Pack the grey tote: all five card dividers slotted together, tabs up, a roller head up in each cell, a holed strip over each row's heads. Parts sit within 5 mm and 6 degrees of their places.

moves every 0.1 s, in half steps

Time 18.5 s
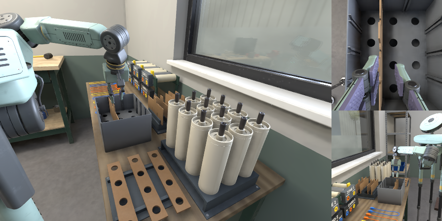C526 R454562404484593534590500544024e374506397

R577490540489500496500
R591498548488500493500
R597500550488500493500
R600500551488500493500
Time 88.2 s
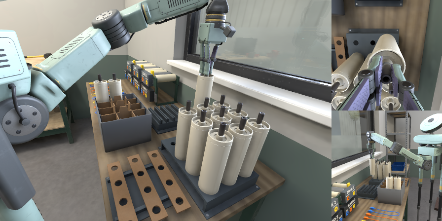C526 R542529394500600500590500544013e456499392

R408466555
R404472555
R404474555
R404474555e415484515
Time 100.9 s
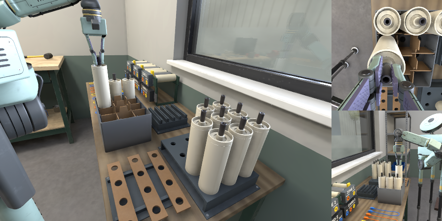C526 R434528414499600500590500544013e358502381

R500526500e493508497
R501536498e490512498
R501548498e487520501
R500560500e485526505
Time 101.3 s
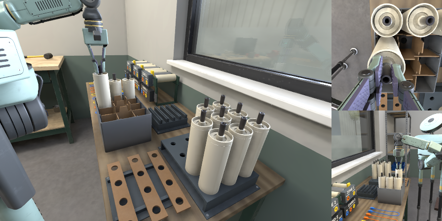C526 R434536414499600501590500544013e356505381

R498568499e483530504
R498560499e488526504
R500544500500500500515e492518503
R500522500
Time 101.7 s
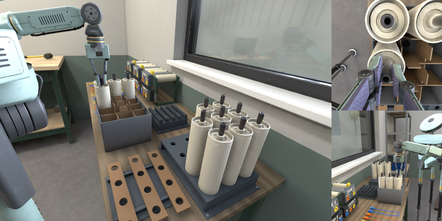C526 R434550414499600501590500544014e353510382

R500506500
hold
hold
hold
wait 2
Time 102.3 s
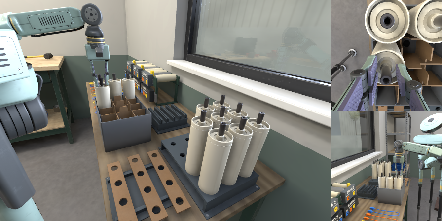C526 R434550414499600501590500544028e353511382

R501478498
R501454498
R508434497
R518430492
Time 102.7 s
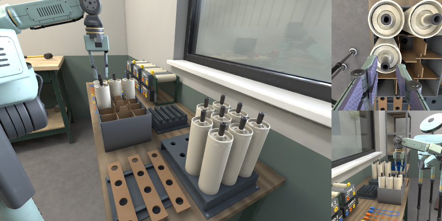C526 R435540414500600501590500544028e355507382

R543444482
R567470470
R587488463e559476535
R595498457e570488548
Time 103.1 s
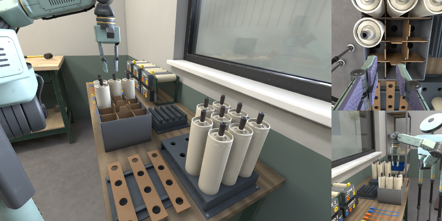C526 R448534408499600501590500544028e365500386

R598502456e577500555
R601502455e584500554
R600502457e590504551
R601502455e596504545
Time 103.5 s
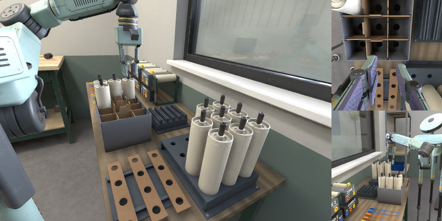C526 R472534397499600501590501544028e384499398

R595502457499500497500e598510540
R598502456e603510533
R598502456e604502520
R601502455e611510517
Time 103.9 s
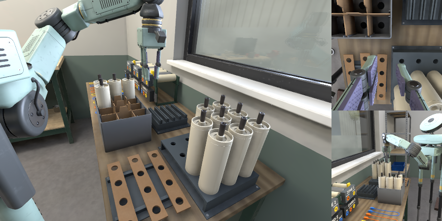C526 R490534389499600500590501544028e406500404

R600502457e610508508
R597502458
R598502456
R598500456e603504483
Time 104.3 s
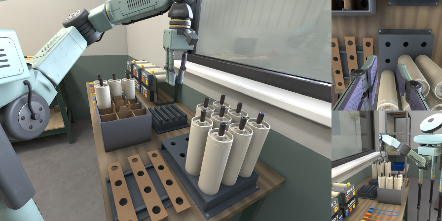C526 R514535378499600500590501544028e429500403

R599502459e607520483
R597504460e600516474
R585506462
R570510469
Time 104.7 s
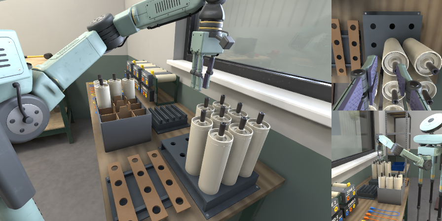C526 R534536369499600500590501544028e451503397

R545522483
R522530493
R506520500
R500506500
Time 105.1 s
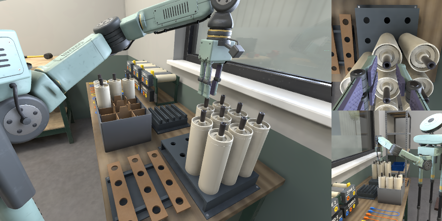C526 R538540367500600500590500544028e457504395

hold
R499500502
hold
hold
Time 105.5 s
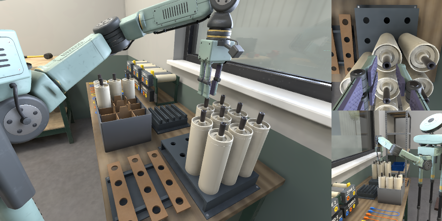C526 R538540367500600500590500544028e456505395

R500520500
R499540502
R499548502
R500540500
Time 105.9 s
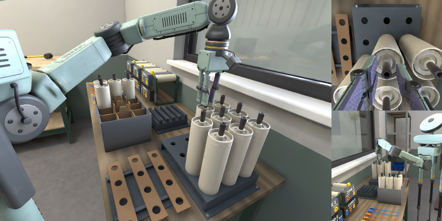C526 R538548367500600500590500544028e456507397

R500524500
hold
hold
R500500500500500500472
hold
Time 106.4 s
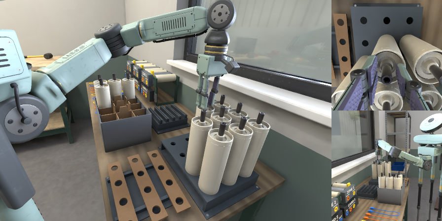C526 R538550367500600500590500544028e456509398

hold
hold
hold
hold
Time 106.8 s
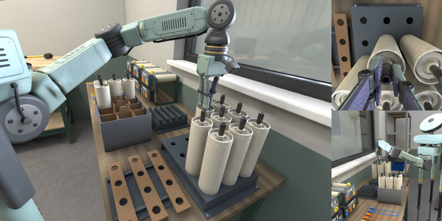C526 R538550367500600500590500544013e456509398

hold
hold
hold
hold
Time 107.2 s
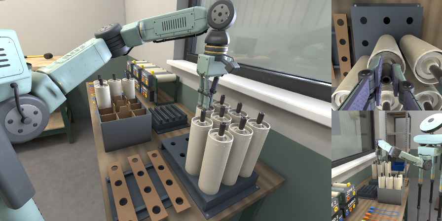C526 R538550367500600500590500544013e456509398

R500478500
R500452500
R497420501
R490400505
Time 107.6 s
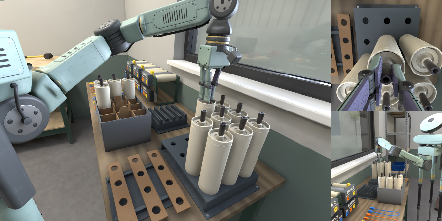C526 R538541368500600500590500544013e456505396

R470400516
R449414528
R428430543
R418444548499500497500
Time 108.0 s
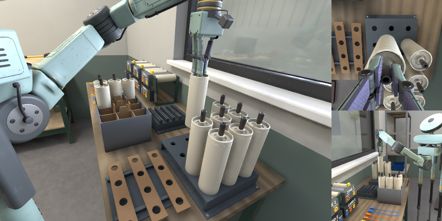C526 R528522373500600500590500544013e448497395

R414452551
R414452551
R412454552e419484510
R410458551500500500500e409478502
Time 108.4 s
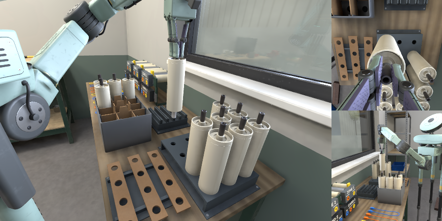C526 R510512384502600500590499544013e431495399

R409472553e404482500
R406486556503500499500e402492499
R405494558e403498497
R406496556e407498490
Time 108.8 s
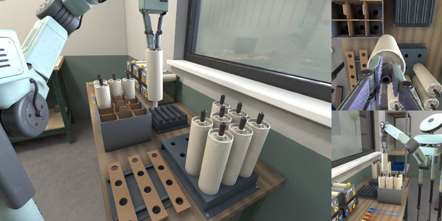C526 R490509396503600501590497544013e410493399

R404496555e408496482
R404498555e412496477
R406498556501500503500e420498474
R406498556e425498472
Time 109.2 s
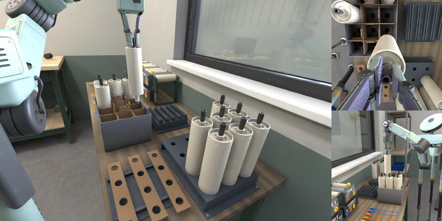C526 R469509409502600501590498544013e390492395

R408498555e431498467
R414500551e439500468
R430512542e454508480
R456526530500500504500
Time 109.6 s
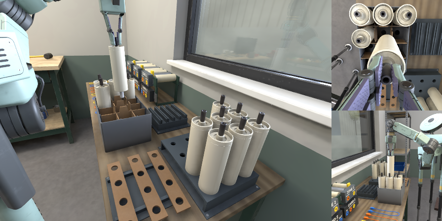C526 R451510419502600501590498544013e377493389

R483536517
R499538508499500504500
R504524501
hold
